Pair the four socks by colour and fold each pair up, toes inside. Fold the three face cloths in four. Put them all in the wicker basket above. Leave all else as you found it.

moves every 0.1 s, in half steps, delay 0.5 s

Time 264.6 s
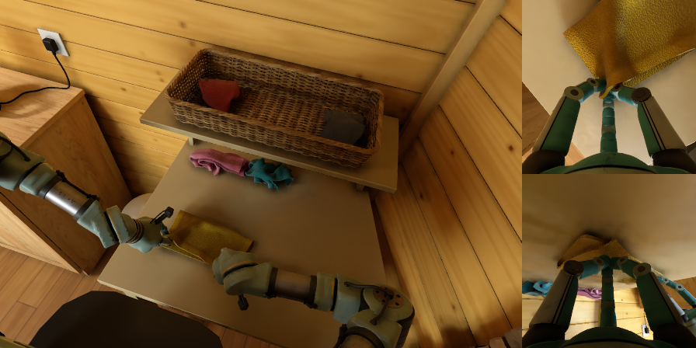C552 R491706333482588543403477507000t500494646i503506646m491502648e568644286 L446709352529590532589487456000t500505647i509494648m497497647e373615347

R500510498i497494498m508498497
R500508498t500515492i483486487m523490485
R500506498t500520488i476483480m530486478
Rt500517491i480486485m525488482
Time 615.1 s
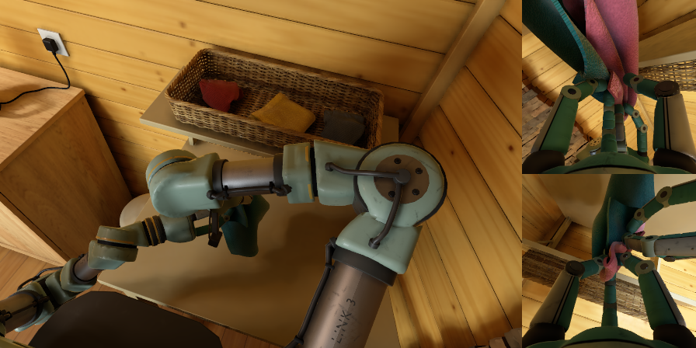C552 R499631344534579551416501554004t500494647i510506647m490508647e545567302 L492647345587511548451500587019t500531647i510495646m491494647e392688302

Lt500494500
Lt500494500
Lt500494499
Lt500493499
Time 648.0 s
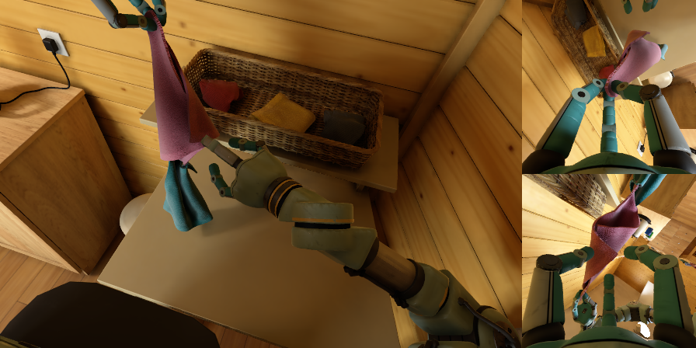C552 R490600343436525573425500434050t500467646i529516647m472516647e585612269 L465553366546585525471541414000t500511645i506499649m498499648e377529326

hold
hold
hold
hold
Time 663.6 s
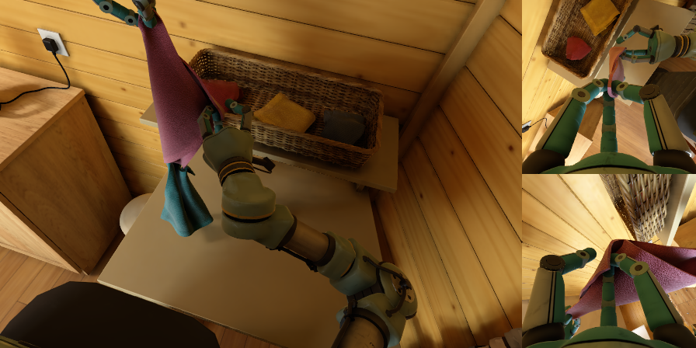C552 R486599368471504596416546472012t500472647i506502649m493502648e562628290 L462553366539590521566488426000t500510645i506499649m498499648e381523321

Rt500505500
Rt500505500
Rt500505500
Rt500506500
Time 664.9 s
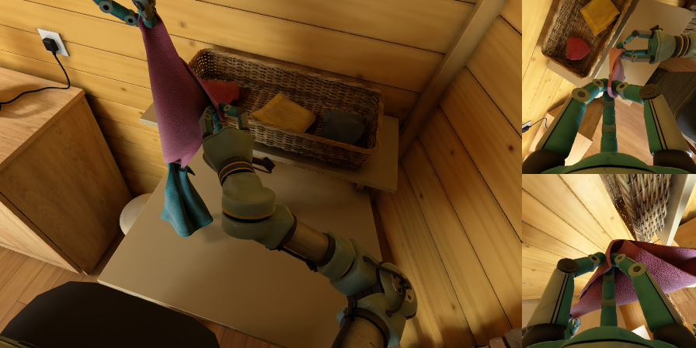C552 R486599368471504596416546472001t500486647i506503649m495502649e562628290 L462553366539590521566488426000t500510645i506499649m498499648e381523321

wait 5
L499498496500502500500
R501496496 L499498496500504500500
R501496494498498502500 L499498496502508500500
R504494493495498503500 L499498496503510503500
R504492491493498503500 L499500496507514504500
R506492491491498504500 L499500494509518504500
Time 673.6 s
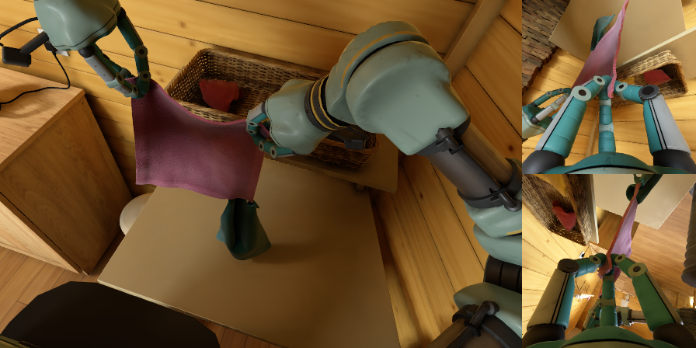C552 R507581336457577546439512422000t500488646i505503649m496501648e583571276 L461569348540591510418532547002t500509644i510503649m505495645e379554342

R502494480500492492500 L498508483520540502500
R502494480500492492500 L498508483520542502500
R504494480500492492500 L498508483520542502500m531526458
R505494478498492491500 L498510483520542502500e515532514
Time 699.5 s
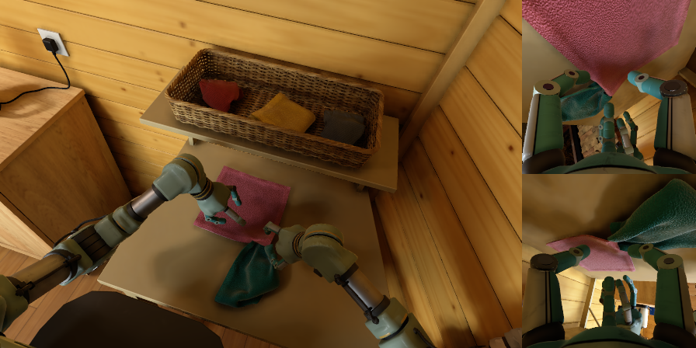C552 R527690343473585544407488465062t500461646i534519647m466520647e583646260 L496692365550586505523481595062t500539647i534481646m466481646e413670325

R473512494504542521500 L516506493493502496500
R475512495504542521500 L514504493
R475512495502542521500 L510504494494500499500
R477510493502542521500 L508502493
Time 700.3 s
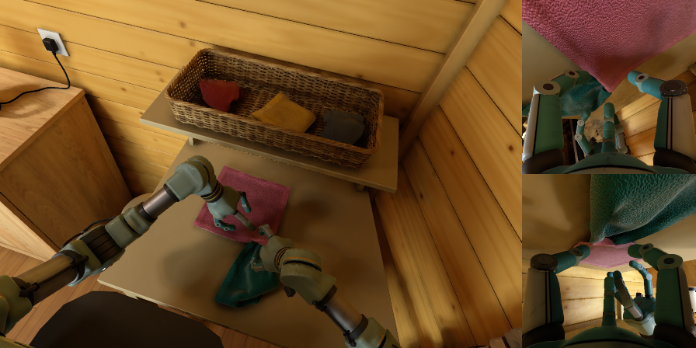C552 R519694342477578558405468506062t500461646i534519647m466520647e578657255 L503695362553585496526489596062t500539647i534481646m466481646e419670325

R489504496502520509500
R490500498501514506500
hold
hold
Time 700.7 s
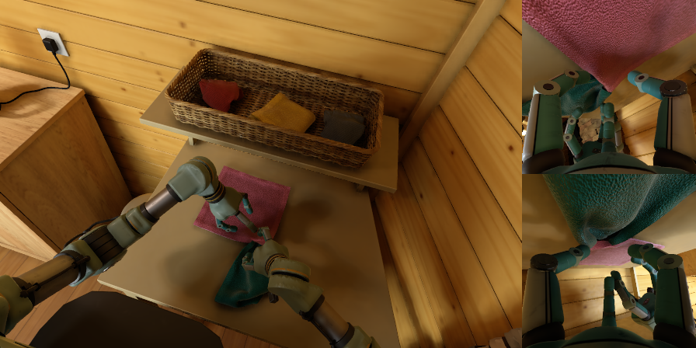C552 R516696341482576563413458525062t500461646i534519647m466520647e573664253 L504696361553585494526491596062t500539647i534481646m466481646e420670324

hold
hold
R498498498
L497498497
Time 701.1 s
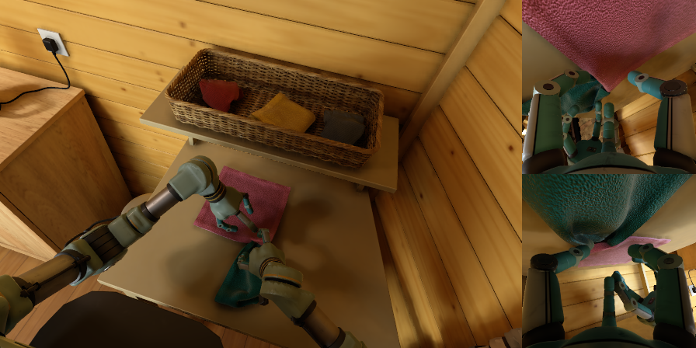C552 R514697341485574565419453534062t500461646i534519647m466520647e570668252 L504696361553585494526491596062t500539647i534481646m466481646e420669325

hold
R498498498
L496498499
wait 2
Rt500506500i494496500m506496500 L496498499498498500500t500493500i494503500m506503500
Rt500511500i489494500m511494500 L498500500494498499500t500488500i490506500m510506500
Rt500511500i490494500m510494500 L498504500488498499500t500488500i490506500m510506500
Rt500508498i489494496m511493496 L498508502482498500500t500488500i490506500m510506500
Rt500502500i497498499m503498499 L495510503478498499500t500488500i490506500m510506500
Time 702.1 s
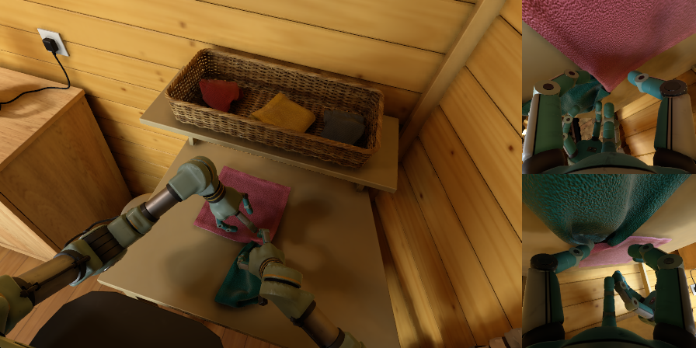C552 R514697341485574565419453535062t500461646i534519647m466520647e570669252 L504696361553585494526491596062t500539647i534481646m466481646e420670324

Rt500508498i490494496m510494496 L495514503473498500500t500488500i490506500m510506500
R492498500501500496500t500518493i479488489m521488489 L495514503469498500500t500497499i496502499m504502499
R485500501499502494500t500501500i498499500m502499500 L495516503469498500500t500486493i482510490m518510490
R474504505498504489500t500492503i510506505m490506505 L495516503469496500500t500498499i496502499m503502499
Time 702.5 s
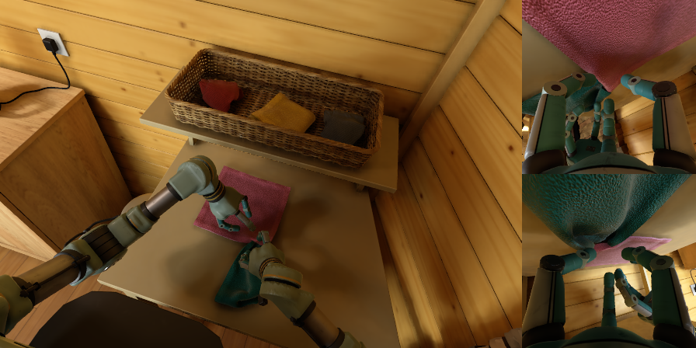C552 R514697341485574565419453535040t500472646i524514647m476514647e570669252 L504697361553584491525495597040t500527647i524486647m476486647e420669325

R468506507499506485500 L495518503469496500500t500488495i486508492m514508492
R463510508499506484500 L495514503471496500500t500481488i478513482m522513482
R463512508500506482500 L495512503475498501500t500503502i502499502m498499502
R468514507497506485500 L496508501482498500500
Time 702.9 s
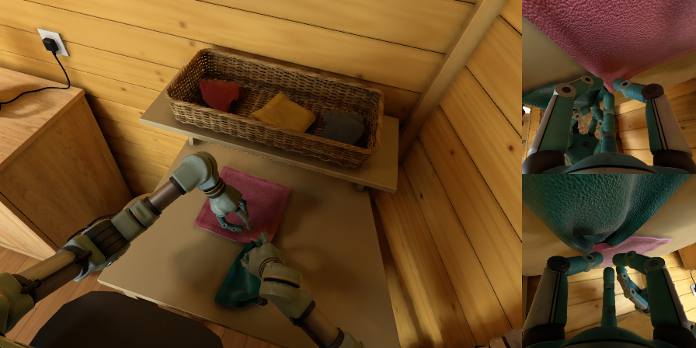C552 R514697341486574565419453535007t500485642i509505640m492505640e569669252 L503699362553582478524510596017t500516646i515492646m485491646e422667327

R474514507499504487500 L498504500488498499500t500506504i506497505m494497505
R484518509 L498502498t500499500i499501500m501500500
R494522511 L498498498498500500500t500501501i502498502m498498502
R501526513
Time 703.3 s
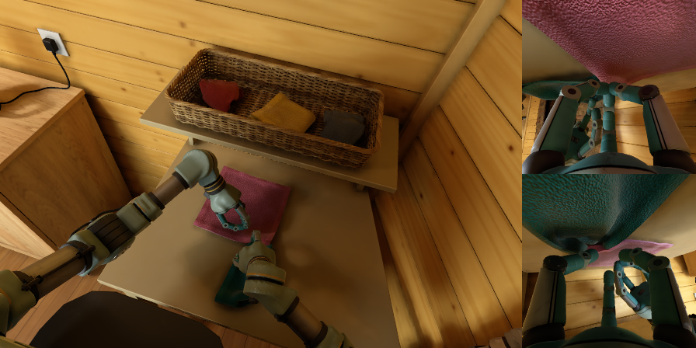C552 R509699342493576565417460538035t500474646i522513647m478513647e564672257 L503703362554577465522527594000t500507642i505497641m494497641e425663329

R503528513 Lt500502501
R503526513
R502520511
R501510506
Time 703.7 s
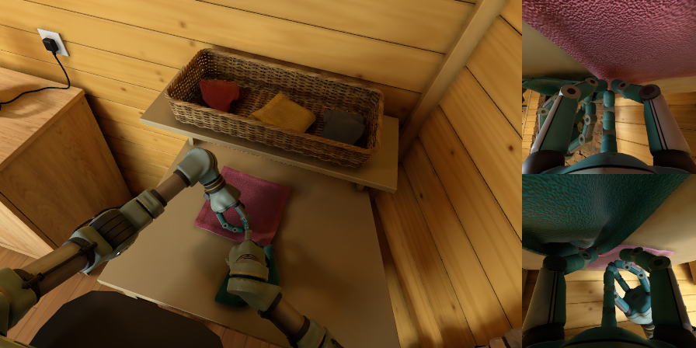C552 R506702344500576565415466540036t500474646i522513647m478513647e557676261 L503704362554574460522533592005t500511646i509495645m491495645e427661330

hold
hold
hold
hold
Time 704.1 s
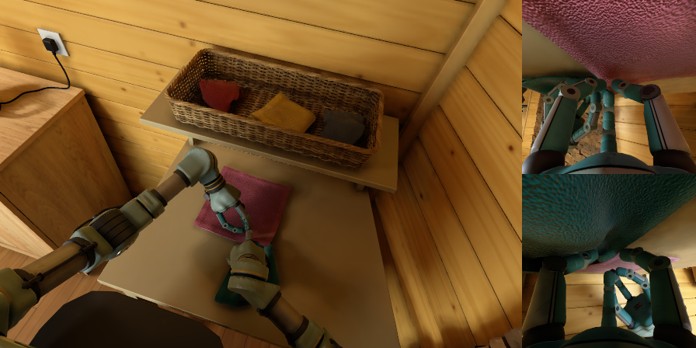C552 R506707346500576565415466540036t500474646i522513647m478513647e556677261 L503704362554574460522533592009t500513646i511493647m489493646e428660330

hold
Rt500500501
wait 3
Rt500506500i495497500m505497500
hold
Rt500506500i495497500m505497500
Rt500506500i495497500m505497500
Rt500506500i495497500m505497500
Rt500506500i495497500m505497500
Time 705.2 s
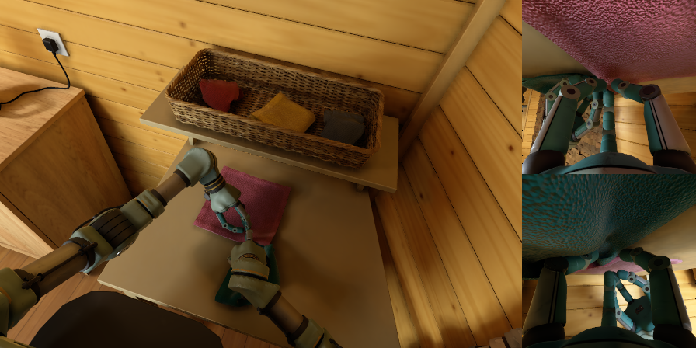C552 R507708347500576565415466540035t500474647i522513647m478513647e556677261 L503704362554574460522533592009t500513646i511493647m489493646e428660330

Rt500506500i495497500m505497500
Rt500506500i495497500m505497500
Rt500506499i495497499m505497499
Rt500506499i494497499m505497499
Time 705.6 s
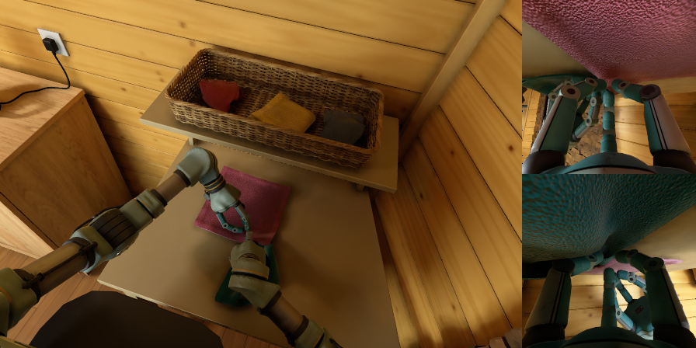C552 R507708347500576565415466540020t500483647i516509647m484509647e556677261 L503704362554574460522533592009t500513646i511493647m489493646e428660330

Rt500506499i495497499m505497499
Rt500506499i494496499
Rt500507499i496496499m505497500
Rt500507499i498498498
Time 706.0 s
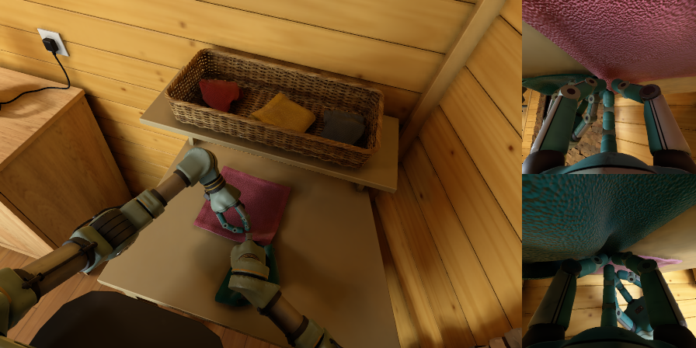C552 R507708347500576565415466540006t500490647i511506647m490506647e556677261 L503704362554574460522533592009t500513646i511493647m489493646e427660330

Rt500504498m506496499
Rt500513493i485490491m513491491
Rt500526483i470481477m528482476
Rt500536472i461476460m538476457
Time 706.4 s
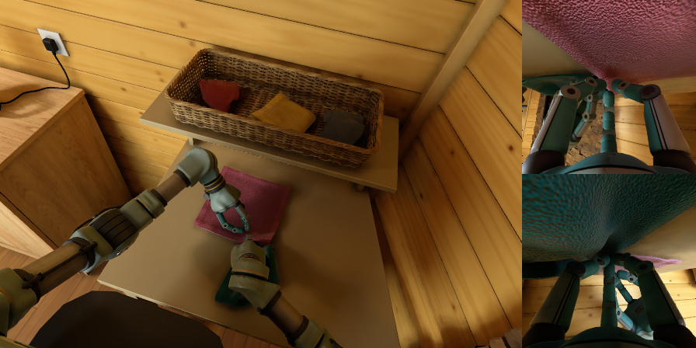C552 R507708347500576565415466540001t500493648i509506649m493504647e556677261 L503704362554574460522533592009t500513646i511493647m489493646e427660330

Rt500537470i461477457m540476454
hold
R498500500t500536470
hold
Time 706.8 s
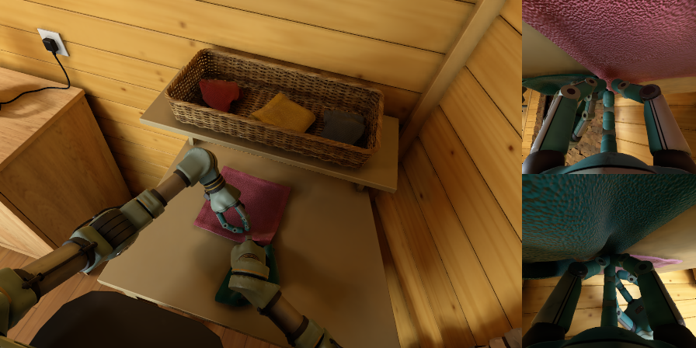C552 R507708347500576565415466540000t500495648i506504647m495504648e556677261 L503704362554574460522533592009t500513646i511493647m489493646e427660330

R498502498
R498502498
R498502498
R498502498
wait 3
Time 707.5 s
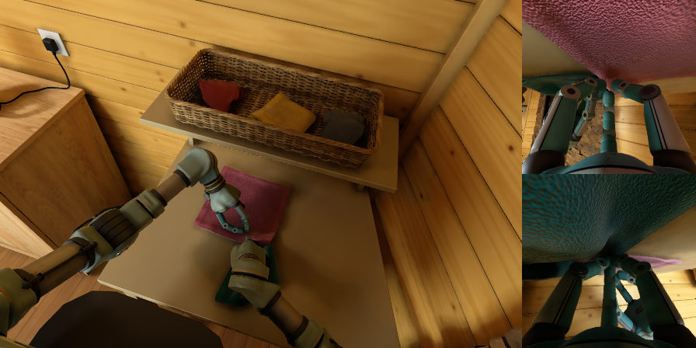C552 R507708347500576565415466540000t500496648i505504646m495504648e556677261 L503704362554574460522533592009t500513646i511493647m489493646e428660330

hold
hold
hold
hold
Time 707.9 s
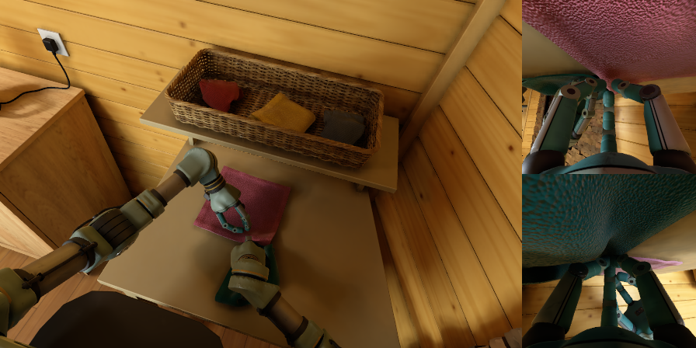C552 R507709347500576565415466540000t500496648i505504646m495504648e556677260 L503704362554574460522533592009t500513646i511493647m489493646e427660330

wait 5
R500498500 L502498498t500506500i506497500m495497500
R500500500 L506500499t500515500i513493500m487493500
R500502502 L515500499t500519500i517491500m483491500
R502502502 L519502498
R502504502 L519502498
L515504497i503498500m497498500
R502504500 L509506498
L504508499
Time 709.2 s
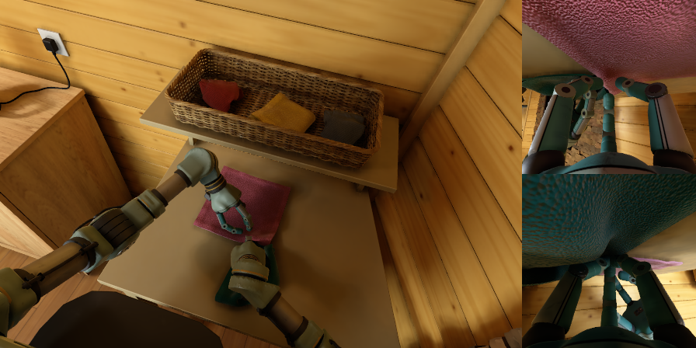C552 R507709347500576565415466540000t500496648i505504646m495504648e556677260 L504704362554574460522533592027t500523647i518489646m482489646e428660330

L500510498
R500502500 L498510498
L498510498
L498508498
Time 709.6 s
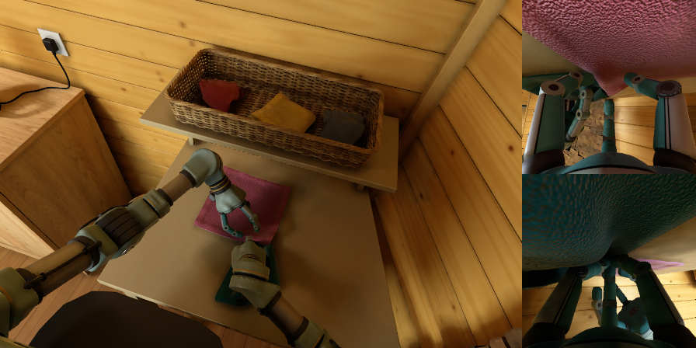C552 R507710347499576565415466540000t500496647i505504646m495504648e556677260 L507705362554574460522533592050t500533646i528484647m472484647e432658330

hold
hold
hold
hold
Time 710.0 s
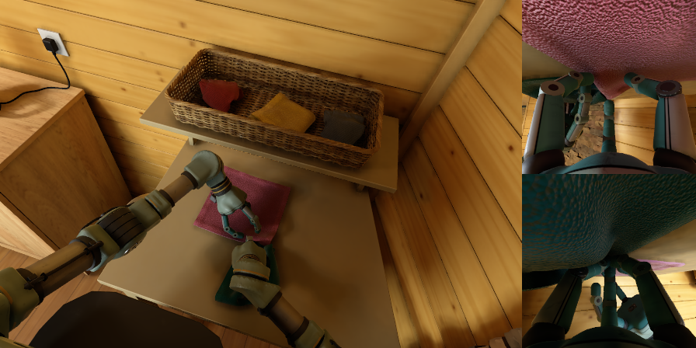C552 R507710347499576565415466540000t500496647i505504646m495504648e556677260 L507707363554574460522533592050t500533646i529484647m471484647e433658330

R500504500 L497500497
R500506500
Li501501500
Ri462476458 L495500497t500501501
R498506500 L491502496
L486502497i502501501
L482502498
L482500500
L482502500
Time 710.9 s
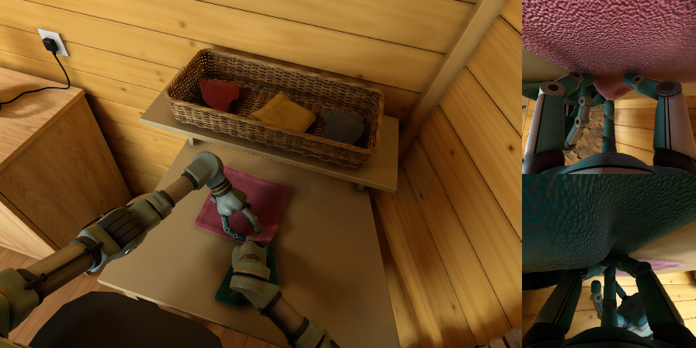C552 R507710348499576565415465540000t500496647i505504646m495505648e556677260 L507708363554574460522533592049t500533646i528483646m471484647e433658330

L481502502i503500500
L481502502
L483502502t500502500i504500500
L484502501
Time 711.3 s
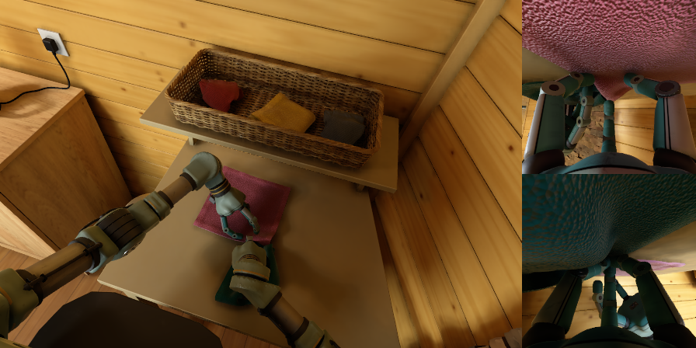C552 R507710348500576565415466540000t500496647i505504646m495505648e556677260 L506708362554574460522533592049t500532647i527484647m471484647e432659330

L487500501
L487500501i504500501
hold
hold
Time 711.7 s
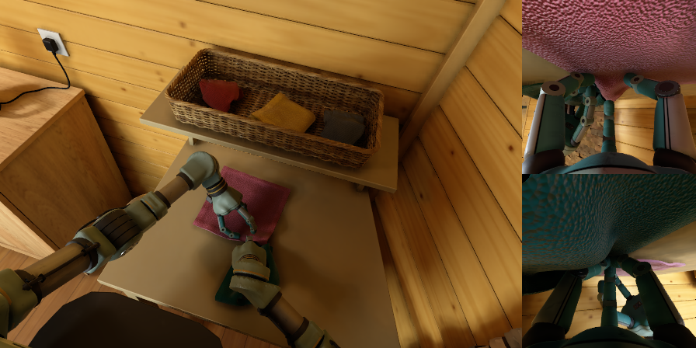C552 R507710348500576565415466540000t500496647i505504646m495505648e556677260 L504708363554574460522533592049t500532647i527484646m471484647e430660330

L494502499i504500501
hold
hold
hold
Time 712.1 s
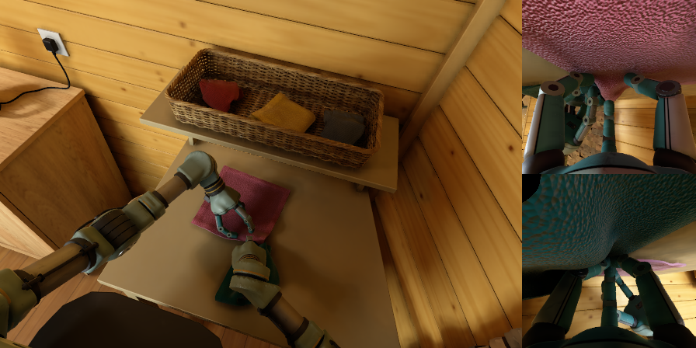C552 R507710348500576565415465540000t500496647i505504646m495505648e556677260 L503708363554574460522533592049t500533647i528484646m471484647e429660330

L492502500
L489502502i505500501
L487502503
L485502505
L485502505
L487502505
L490502506
L492502509
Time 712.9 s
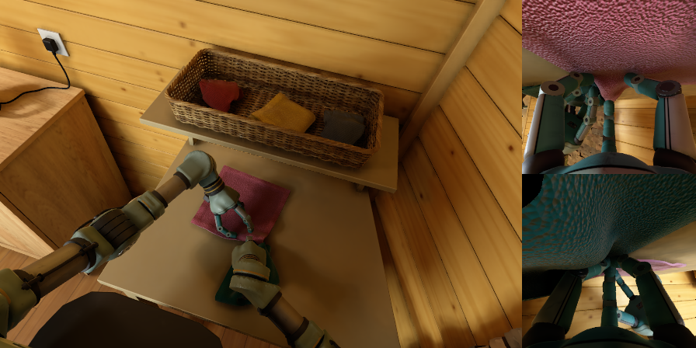C552 R507710348500576565415465540000t500496647i505504646m495505648e556677260 L502708363554574460522533592050t500533647i528483647m471484647e429660330

L492502510
L493502513
L493500515
L493500513t500503501
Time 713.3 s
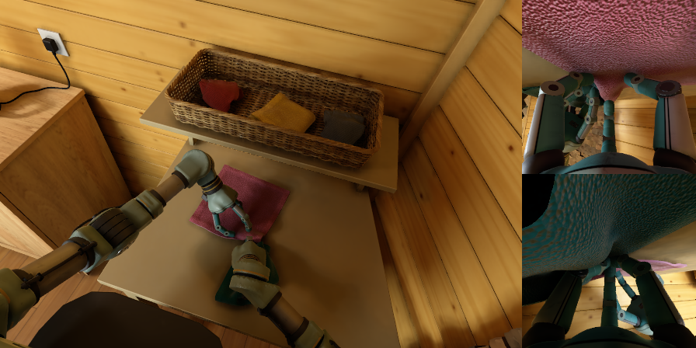C552 R507711348500576565415465540000t500496647i505504646m495505648e556677260 L501708364554574460522533592050t500533647i528483647m471484647e428660330

L493500513i504502500
L494502509i504503500
L494502507
Li504503500
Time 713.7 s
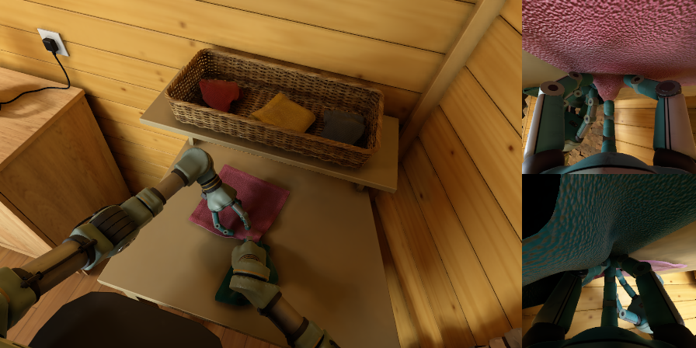C552 R507711348500576565415465540000t500496647i505504646m495505648e556677260 L500708366554574460522533592050t500532646i529482647m471484647e429658331

Li504504500
hold
Lt500504501
hold
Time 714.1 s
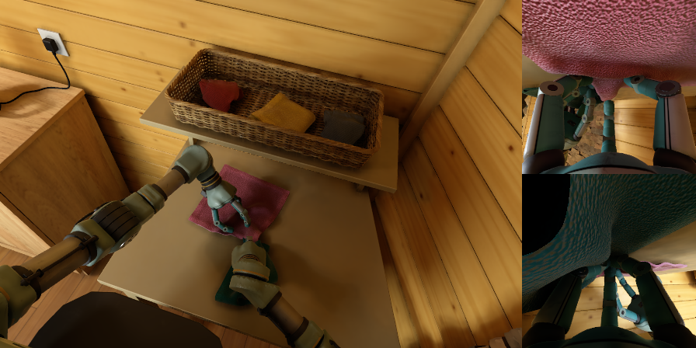C552 R507711348500576565415465540000t500496647i505504646m495505648e556677260 L500708368554574460522533592051t500533647i529482647m471484647e430655333

hold
R500506498 L496504499
R500508498
R500510498 L496506499i503504501
R500512498 L496508499
L494508499
hold
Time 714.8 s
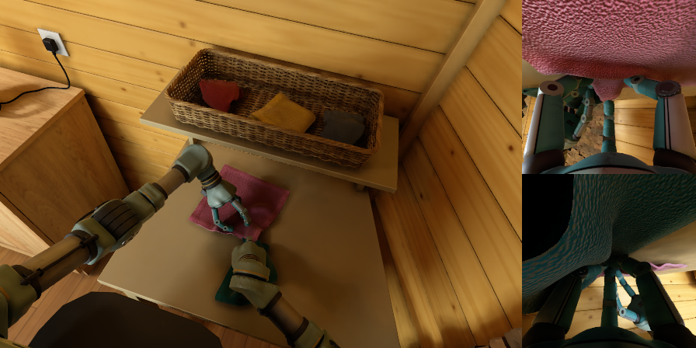C552 R507711348500576565415465540000t500496647i505504646m495505648e556677260 L500708369554574460522533592050t500533647i529483646m471484647e430655333

L492508498t500505501i505504501
L488508499
L485508501
L483508502
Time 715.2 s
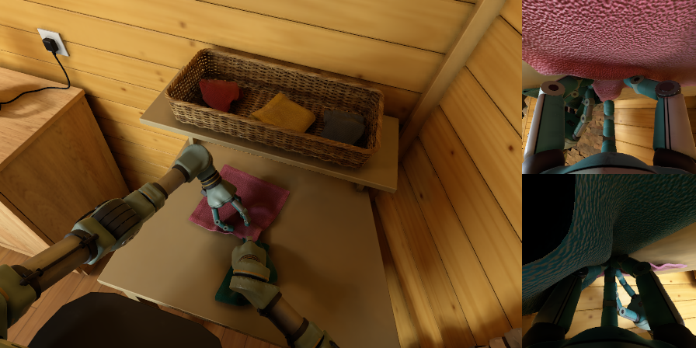C552 R507711348499576565415465539000t500497647i505505646m495505648e556677260 L500708369554574460522533592049t500532647i528483647m471484647e431654333

L481508502t500505501
L479508504i507503500
L477508503i508503500
L477508503
L479508502i508501501
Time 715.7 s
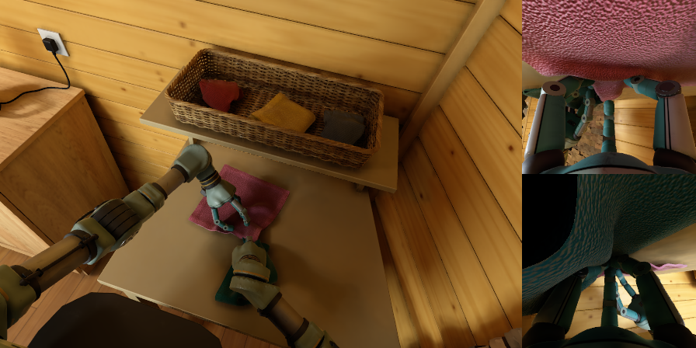C552 R507711348499576566415465539000t500497647i505505646m495505648e556677260 L499708369555574460522533592048t500532647i527484647m471484647e430654333

L479508502i509501501
Li509500501
L484508501t500506501
Li509500501
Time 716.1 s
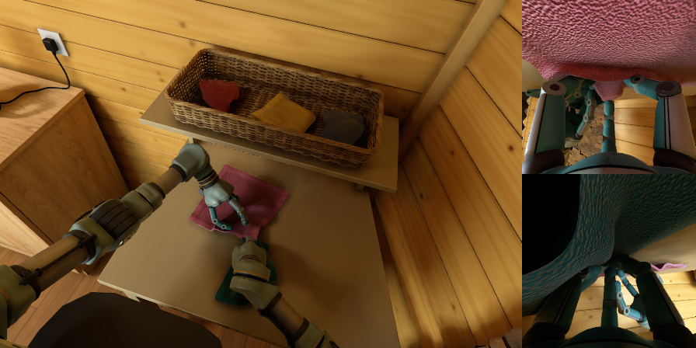C552 R507711348499576566415465539000t500497647i505505646m495505648e556677260 L497708370555574460522533592048t500533646i527485646m471484647e429655333

hold
Li510500501
Li510499502
hold
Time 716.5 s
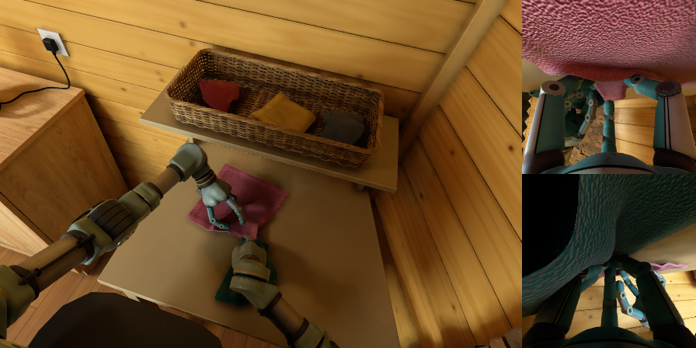C552 R507711348499576566415465539000t500497647i505505646m495505648e556677260 L496708370555574460522533592048t500533646i527485646m471484647e428655334

hold
R498504498t500529476i466478464m535477461 L490500500t500511501i515496501m496497500
R497496497t500506491i487491486m514490484 L490492498t500512501i516496501
R495484495t500481499i517508499m484507498 L490482498t500513501i516496501
R495472493t500470501i528515501m472515500 L491474496500500502500i514497501
R496456491498500498500t500470501i530517503 L488472491
R498446489497500497500t500471500i518510502 L485474484t500493498i492503498m508505498
R501438488493496494500t500480498i506503500 L479478475t500477495i470513492m522513492
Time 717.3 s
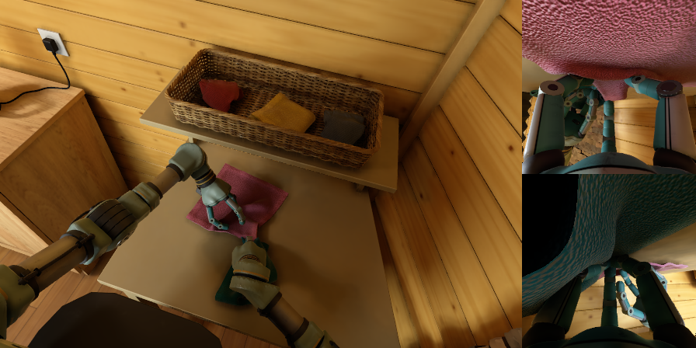C552 R507711348499576565415465539000t500496647i505505646m495505648e556677260 L495708370555574460522533592054t500535646i530483646m470482647e428655334

R503434488489494494500t500493500 L474482468t500466488i456521480m535521481
R505436487485492493500t500505501 L467484464t500502501i502497501m491495502
R507442487484492490500t500509501 L465484462
R513456488482490490500 L463482463
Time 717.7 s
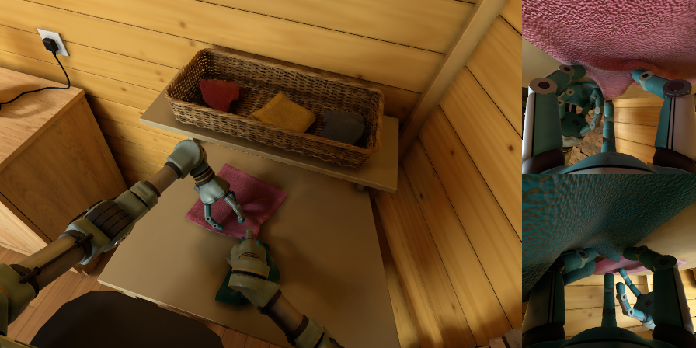C552 R507707347500577564415466540052t500466646i530518646m471517647e556677261 L494705370554574460522533592071t500546647i543480647m468481647e425657333

R519468490482486490500 L462480465500500500500
R531478488481480492500 L462476465500496502500e454522486
R544482487479476493500 L461472465501494504500
R559484484477472493500 L459468464503492505500
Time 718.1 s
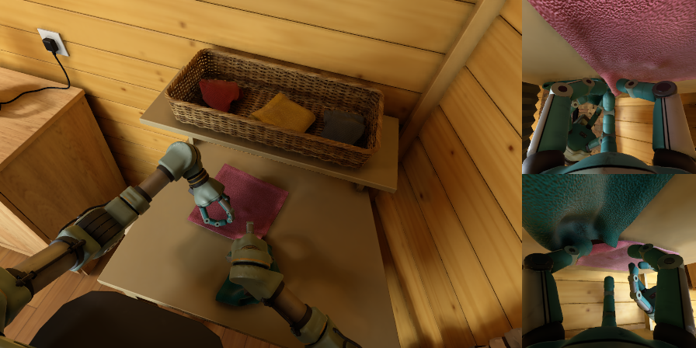C552 R507697345501580559412472539063t500457646i533519646m467519647e557673266 L490702365554574460522533592027t500526643i517490641m484491641e419662331

R569484484473470492500 L457466464503490505500
R578486482471466492500 L455466464503490507500
R585486484470464489500 L455464464503488507500
R590486483470464489500e543450489 L458466466505488507500
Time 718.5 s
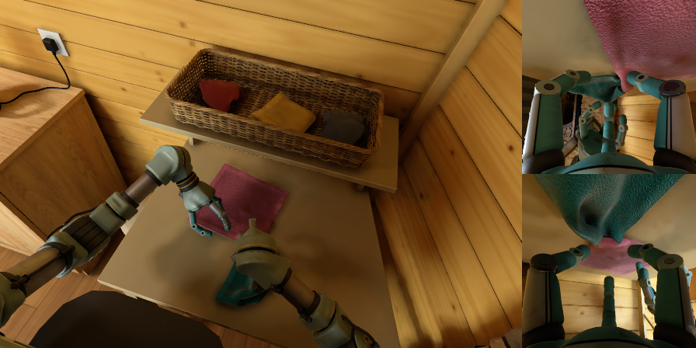C552 R511692343500586551408480534061t500462646i533519646m467519647e560667271 L484699360554575461520533592059t500538647i533481646m467481646e410667329

R592488481472464490500 L462468469505488507500
R592490481471466492500 L465472474503488507500
R590492481471466492500 L470474477503490507500
R585490484473468490500 L477480483
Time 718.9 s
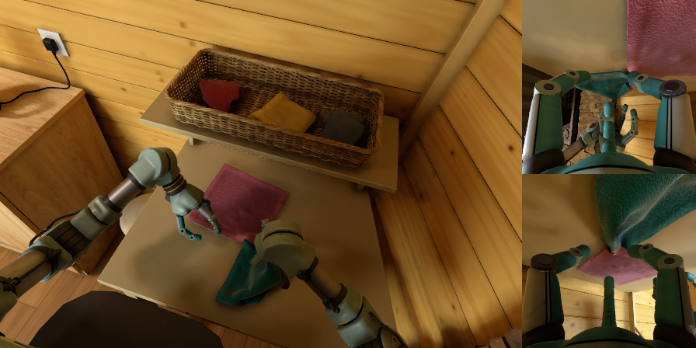C552 R523690340497593537403489519061t500462646i533519646m467519647e570658271 L477694354553577466514532594060t500538646i533481646m467481646e399670327

R579492484475470491500 L485484486502496502500
R570492487479474491500
R560494488481478494500
R543494491487484495500
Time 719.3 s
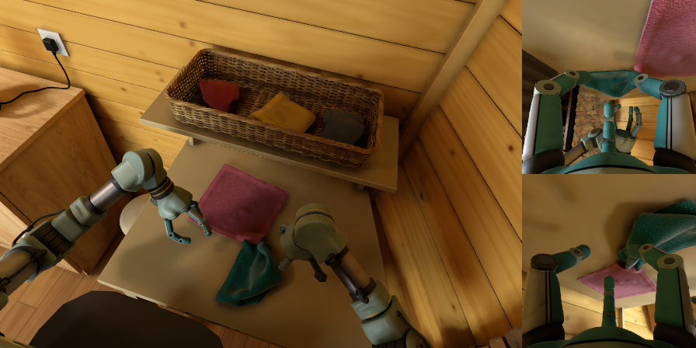C552 R538689337496598520400496500061t500462646i533519646m467519647e577650268 L471689350552580472506530595060t500538646i533481646m467481646e390669326

R528496494491490496500
R515496495
R507498495498498500500
hold
